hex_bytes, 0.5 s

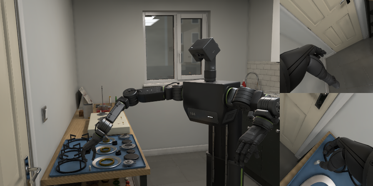R -297 536 1256, 0 100 0, -97 0 -25, 22, tips 12 22 104, 19 56 105, 6 56 105, -8 34 56, -18 33 50. L 361 350 787, -1 100 0, 91 0 42, 81, tips 13 10 103, 18 -89 104, 3 -90 105, -11 -90 102, -24 -88 86. Base. Camera 609, 0 14 99, 100 3 0

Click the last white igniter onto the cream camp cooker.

7F67FF9CD800800800BA4800800800800800800800800800800800800800800800800800800800800800000800800800800800800800800800800800800800800800800800800
